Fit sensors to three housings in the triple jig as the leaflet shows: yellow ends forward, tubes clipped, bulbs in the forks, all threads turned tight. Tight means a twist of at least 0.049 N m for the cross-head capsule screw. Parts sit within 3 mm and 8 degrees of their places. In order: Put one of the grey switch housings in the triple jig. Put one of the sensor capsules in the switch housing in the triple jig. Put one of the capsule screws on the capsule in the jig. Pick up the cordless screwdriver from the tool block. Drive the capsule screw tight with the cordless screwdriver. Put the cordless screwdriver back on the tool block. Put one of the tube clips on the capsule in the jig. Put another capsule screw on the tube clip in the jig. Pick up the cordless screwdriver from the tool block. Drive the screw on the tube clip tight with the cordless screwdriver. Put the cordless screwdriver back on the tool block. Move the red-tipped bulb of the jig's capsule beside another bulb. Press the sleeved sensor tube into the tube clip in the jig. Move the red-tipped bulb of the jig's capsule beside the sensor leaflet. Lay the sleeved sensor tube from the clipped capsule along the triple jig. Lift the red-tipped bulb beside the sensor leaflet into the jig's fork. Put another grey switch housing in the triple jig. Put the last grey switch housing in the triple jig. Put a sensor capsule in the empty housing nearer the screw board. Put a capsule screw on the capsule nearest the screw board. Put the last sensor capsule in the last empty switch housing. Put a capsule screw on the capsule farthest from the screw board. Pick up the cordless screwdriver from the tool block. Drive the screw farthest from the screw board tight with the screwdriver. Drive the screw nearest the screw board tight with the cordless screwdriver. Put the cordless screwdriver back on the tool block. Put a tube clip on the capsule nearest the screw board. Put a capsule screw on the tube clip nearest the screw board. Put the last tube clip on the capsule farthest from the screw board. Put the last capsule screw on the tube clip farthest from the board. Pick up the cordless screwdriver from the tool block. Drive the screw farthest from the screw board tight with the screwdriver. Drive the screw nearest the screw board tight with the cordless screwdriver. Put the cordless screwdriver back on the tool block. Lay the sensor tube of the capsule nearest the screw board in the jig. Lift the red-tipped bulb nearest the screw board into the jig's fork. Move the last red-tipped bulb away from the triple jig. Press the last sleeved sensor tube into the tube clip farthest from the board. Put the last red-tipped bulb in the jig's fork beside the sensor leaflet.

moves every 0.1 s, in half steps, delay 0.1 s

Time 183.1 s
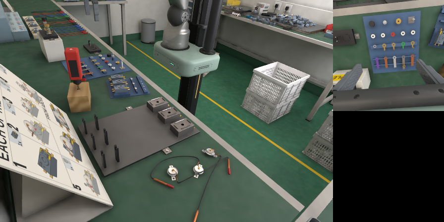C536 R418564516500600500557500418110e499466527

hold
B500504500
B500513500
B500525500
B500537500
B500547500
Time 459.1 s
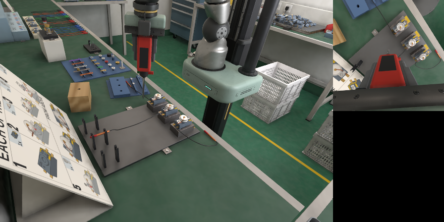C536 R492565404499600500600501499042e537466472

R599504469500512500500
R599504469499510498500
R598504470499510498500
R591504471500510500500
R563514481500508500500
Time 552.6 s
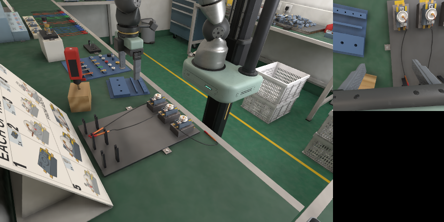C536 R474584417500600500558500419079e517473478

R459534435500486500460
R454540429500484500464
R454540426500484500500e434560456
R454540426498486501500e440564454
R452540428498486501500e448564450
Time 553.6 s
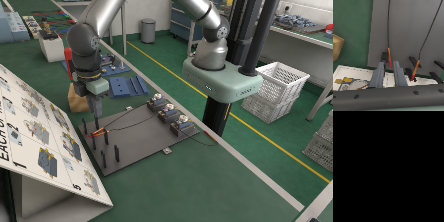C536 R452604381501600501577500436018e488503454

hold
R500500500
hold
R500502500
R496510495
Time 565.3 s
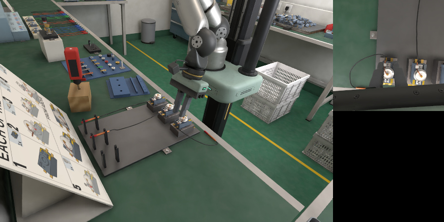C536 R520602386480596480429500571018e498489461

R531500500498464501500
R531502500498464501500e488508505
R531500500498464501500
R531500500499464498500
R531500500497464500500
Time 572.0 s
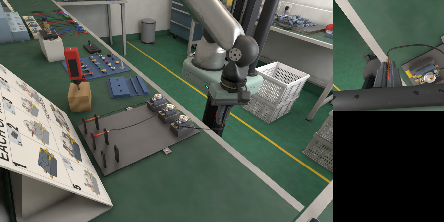C536 R552601377500600500400500490006e501500438

R496500480498530501500e509498489
R496500480500530500500
R496500480500530500500
R493500480500530500500
R493500480500530500500
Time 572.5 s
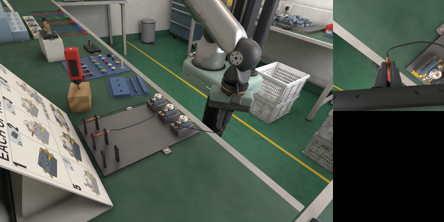C536 R551601371500600500402500519006e503499435

R492500478500530500500
R493500480500530500500
R493500480500530500500
R492500481498530501500
R489500481498530501500
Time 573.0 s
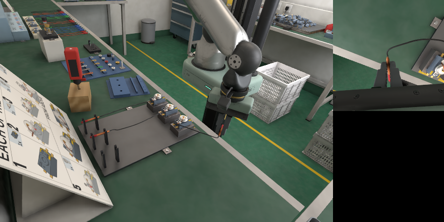C536 R550601365500600500412500547006e506499432

R489500481500530500500
R488500479500530500500
R486500480500530500500
R485498479500530500500
R482500479500530500500
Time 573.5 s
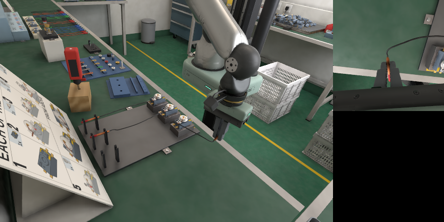C536 R546601360500600500429500570006e509499430

R478500477500530500500
R475500476500530500500
R475500479500528500500
R473500481500530500500
R471500480500530500500
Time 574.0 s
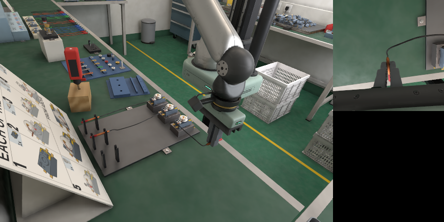C536 R540601353500600500452500588006e510500428

R472500482500530500500
R470500483500530500500e495508497
R469500484498530501500e493508498
R468502487498530501500
R470500489500530500500
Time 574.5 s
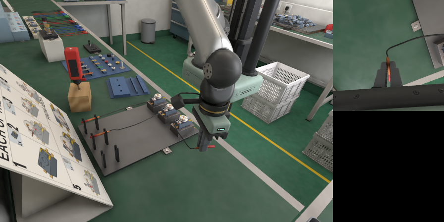C536 R532601348500600500479500598006e509502426

R468502490500530500500
R467502491500530500500
R467504491500530500500
R467504491500530500500
R468506496500530500500
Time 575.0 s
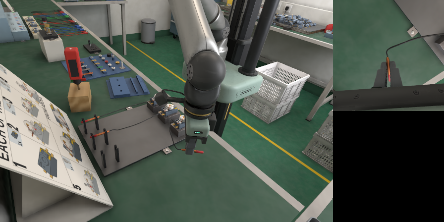C536 R523602345500600500508500600006e508503426

R466504497500530500500
R465506498500530500500
R466506500500530500500
R467504501500530500500
R470504502500528500500
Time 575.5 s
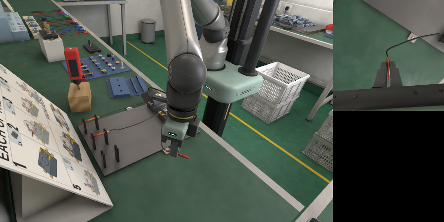C536 R514603345500600500537500593006e507505426

R480502501500516500500
R493500501
hold
hold
R487502503500514500500
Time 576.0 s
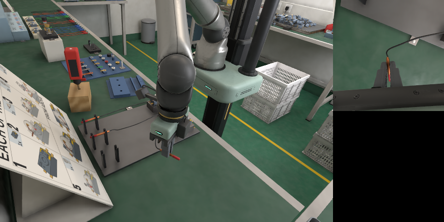C536 R509604345500600500548500588006e507505426

R471504506500526500500
R465504508500530500500
R466504510500530500500
R468502511500530500500
R468502511500530500500
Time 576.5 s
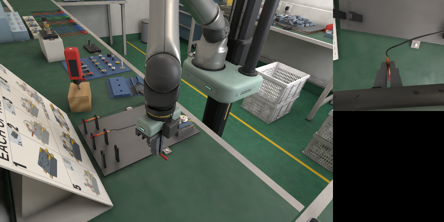C536 R502605347500600500568500573006e506505427

R469502513500530500500
R469504516500530500500
R470502517500530500500
R471502519500530500500
R473502517500530500500e492498512
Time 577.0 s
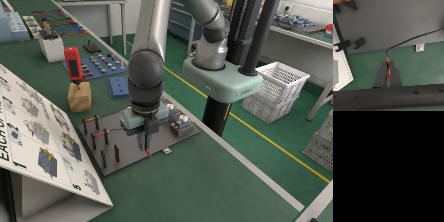C536 R493605351500600500586500550006e504504429

R474500516500530500500
R476500512500528500500
R480502507500528500500
R484504500500526500500
R488502495501524502500
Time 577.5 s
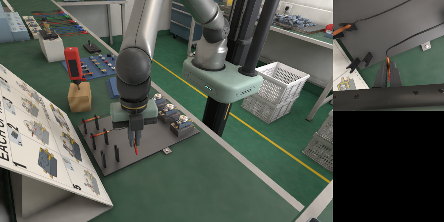C536 R486606354500600500597500525006e503503431

R488500495500524500500
R491502495500524500500
R489500496500524500500
R491500495500524500500
R490500498500524500500
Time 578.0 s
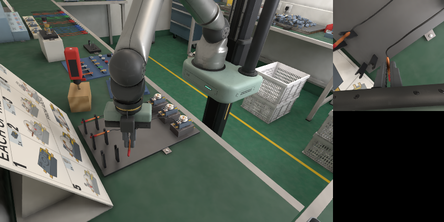C536 R483606352500600500600500502006e504504429

R490500498500524500500
R489500496500524500500
R491500495500524500500
R489500496500524500500
R490500498500524500500
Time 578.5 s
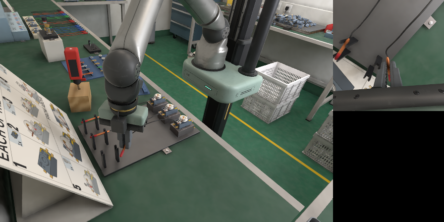C536 R481606352500600500598500481006e505505428

R490502498500524500500
R490500498500524500500
R490500498500524500500
R492500499500524500500
R494500499500524500500
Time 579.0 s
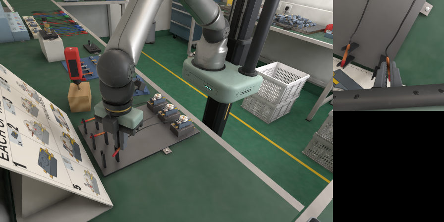C536 R478606351500600500590500456006e505506426

R494500499500524500500
R493500501500524500500
R493500501500524500500
R492498499500524500500
R492500499500524500500
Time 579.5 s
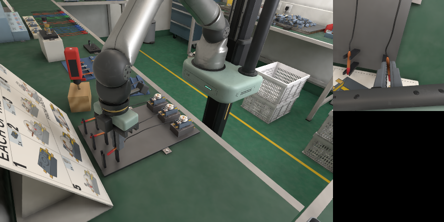C536 R476606351500600500577500437006e506506425

R493500501500522500500
R494500499500520500500
R494500499500518500500
R494500499500516500500
R492498496500516500500
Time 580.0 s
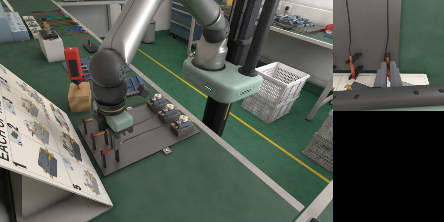C536 R474606351500600500564500423006e507507424

R489500496500514500500
R485502492
R483500489
R488500492
hold
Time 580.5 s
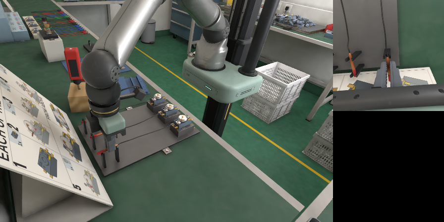C536 R471606349500600501557500418006e506509423

R496500498498500501509
hold
hold
R500498500
hold
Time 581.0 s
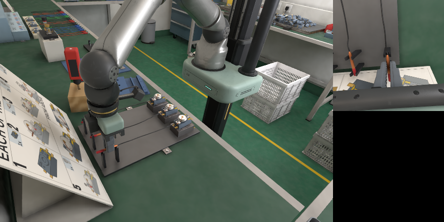C536 R470606349500600500557500418006e506510422

hold
R499500498
hold
hold
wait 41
R500500500500500500504
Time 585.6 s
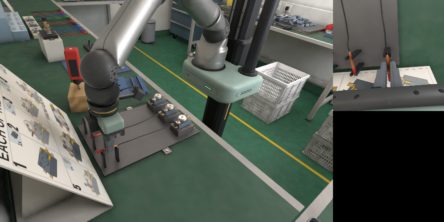C536 R470606349500600500557500418006e506510422

hold
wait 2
R497500497
R495500497
R493500495
R493500495
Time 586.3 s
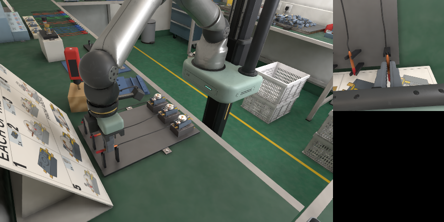C536 R470606348500600500558500418005e506510422

R495500497
hold
hold
hold
hold
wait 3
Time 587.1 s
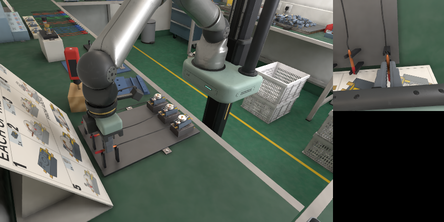C536 R470606348501600500558500418005e506511422

hold
hold
hold
hold
hold
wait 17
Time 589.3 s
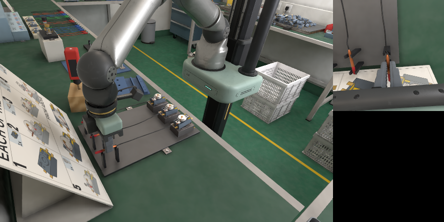C536 R469606348500600500558500418005e506511422

hold
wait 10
R497500500498504501500
R497498500498508501500e495498504
R498498501498508501500
R498500501500508500500
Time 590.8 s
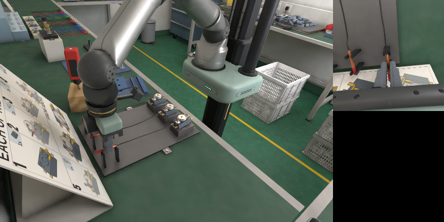C536 R470606348500600500555500417005e506510422

R498498501500508500500
R498498501500508500500
R500498503498506501500
R500500503498506501500
R500498503500508500500
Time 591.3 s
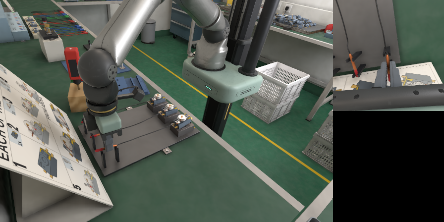C536 R470606349500600500550500413005e506509423

R500498503500508500500
R500498503500508500500
R500498503500510500500
R500500503500514500500
R500500503500518500500
